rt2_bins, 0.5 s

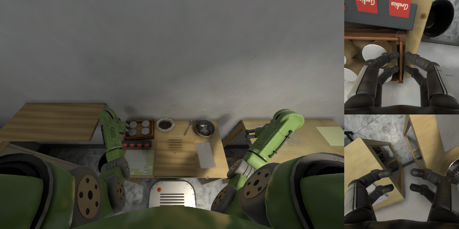R 367 -493 189, 0 0 -100, 43 90 0, 34, tips 18 -25 131, 18 25 131, -18 25 130, -18 -25 130. L 506 362 61, 14 -2 -99, -9 100 -3, 11, tips 18 14 147, 18 -13 146, -18 -14 147, -18 13 147. Base. Head 0 55. Camera 105 -1 855, 57 0 -82, 0 -100 0

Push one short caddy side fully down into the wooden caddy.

0 128 128 128 128 128 128 186 128 128 128 128 128 128 128 128 128 128 128 128 142 137 132 99 148 124 228 128 128 128 128 128 128 128 128 128 128 128 128 128 128 128 128 128
